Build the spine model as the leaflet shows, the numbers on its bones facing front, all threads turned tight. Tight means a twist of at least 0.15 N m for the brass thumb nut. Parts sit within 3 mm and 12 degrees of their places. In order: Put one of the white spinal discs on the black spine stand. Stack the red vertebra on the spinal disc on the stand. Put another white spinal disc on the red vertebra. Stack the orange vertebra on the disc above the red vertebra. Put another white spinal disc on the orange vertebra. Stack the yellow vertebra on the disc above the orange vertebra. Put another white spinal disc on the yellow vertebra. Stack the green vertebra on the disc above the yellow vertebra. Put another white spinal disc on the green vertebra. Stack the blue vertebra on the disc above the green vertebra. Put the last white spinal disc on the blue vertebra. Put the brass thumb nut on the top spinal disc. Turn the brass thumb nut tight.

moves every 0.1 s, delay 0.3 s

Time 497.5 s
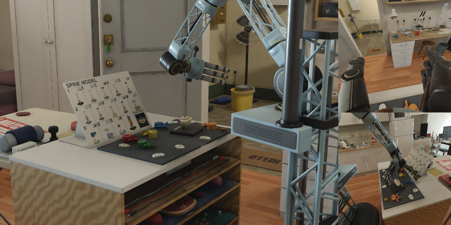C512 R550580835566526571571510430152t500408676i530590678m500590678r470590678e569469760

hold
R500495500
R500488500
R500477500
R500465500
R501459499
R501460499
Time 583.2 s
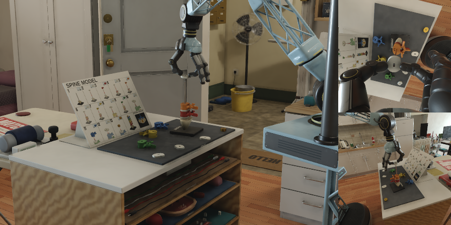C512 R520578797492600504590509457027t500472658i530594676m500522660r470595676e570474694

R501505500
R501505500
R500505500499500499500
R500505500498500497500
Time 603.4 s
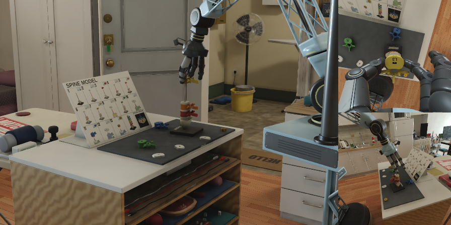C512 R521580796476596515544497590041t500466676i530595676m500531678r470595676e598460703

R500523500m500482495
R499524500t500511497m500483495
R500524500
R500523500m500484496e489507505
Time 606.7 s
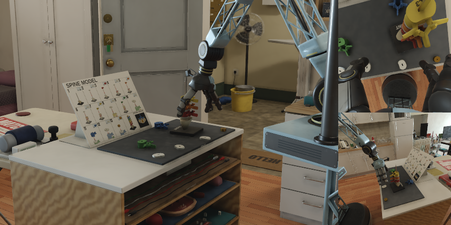C512 R528613764478596519579507560130t500422676i530625657m500575678r470625657e591460690

R482518458493508499500t500507499m500489500
R486517472495504499500t500508499m500488500
R492515488497501499500t500508499m500488500
R497510498t500509500m500488497
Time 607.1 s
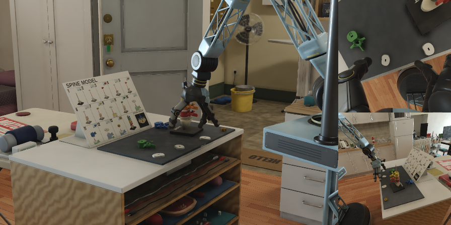C512 R519622742479597513588513545109t500429677i530625657m500561678r470625657e582464682

Rt500509500m500488492
Rt500510500m500489487
Rt500510500m500490485
R500500500t500509500m500496493
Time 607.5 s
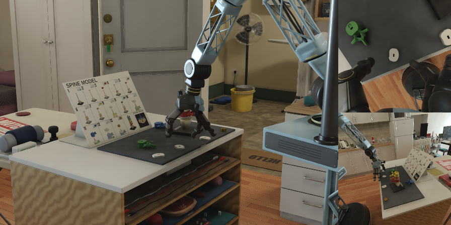C512 R516628736481598510590513542086t500438676i530625657m500547677r470625657e578466682

Rt500510496m500496494
Rt500511491
Rt500511486
R499502501499500498500t500511485
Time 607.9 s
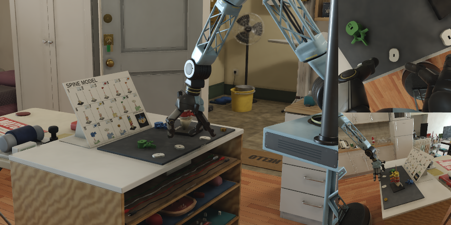C512 R516628736481598510589513543062t500450675i530625657m500535662r470625657e579466683

R497505502497500494500t500506495i500499501m500498500
R494512503496499490500t500500504i500496504m500494499r500498502
R493517504495499488500t500496503i500500499m500500501r500500499
R494521504495499489500t500501496i500501499
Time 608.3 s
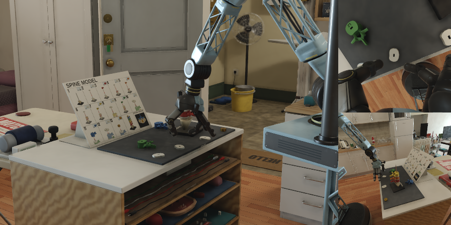C512 R516628737483598509590512542047t500463661i530625657m500533660r470625657e575468682

R495522504496499492500t500502496i500502498m500502500r500501499
R498519502498499495500t500502498i500498502m500497498r500501499
R499515500t500501498i500501500m500501500r500504496
R500510500t500501498r500505496
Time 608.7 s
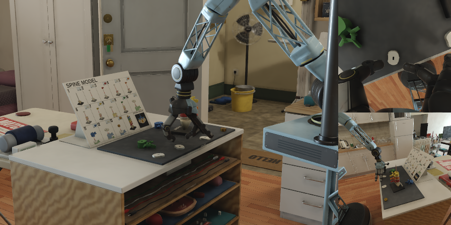C512 R513637738500600501590500543045t500463660i530625657m500532660r470621660e562478682

R501507500t500501498i500501499
hold
R500500500i500501499r500501499
Ri500502498m500498500
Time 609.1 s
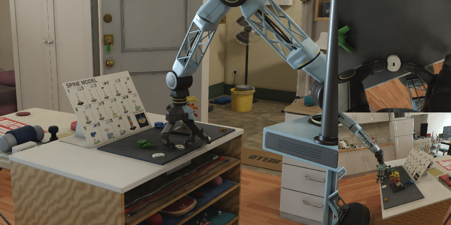C512 R513642738502600501590498544044t500465658i530625657m500532660r470623659e558482683

Rt500503500m500494500
Rt500506500m500491500
Rt500510500m500495500
Rt500505500m500495500
